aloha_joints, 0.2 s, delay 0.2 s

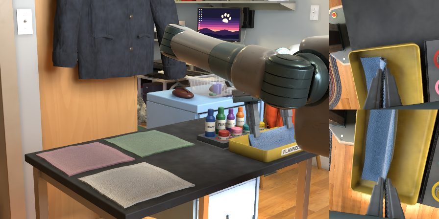R joints 104 61 -111 121 -78 85 -33, 452 -336 835, -21 0 -98, 98 0 -21, 5. L joints 99 -3 -104 93 111 -75 0, 453 -142 834, -22 0 -98, 98 0 -22, 5. Torso joints 594. Base. Camera -535 1108 1274, 75 -63 -22, -64 -77 1
[1.731, -0.046, -1.815, 1.625, 1.946, -1.305, 0.006, 0.04, 1.817, 1.064, -1.942, 2.106, -1.368, 1.486, -0.573, 0.04, 0.594, 0.000, 0.000, 0.000]

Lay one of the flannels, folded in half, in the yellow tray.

[1.661, -0.058, -1.835, 1.487, 1.979, -1.336, -0.126, 0.03, 1.746, 0.988, -1.956, 1.954, -1.334, 1.488, -0.659, 0.03, 0.596, 0.000, 0.000, 0.000]
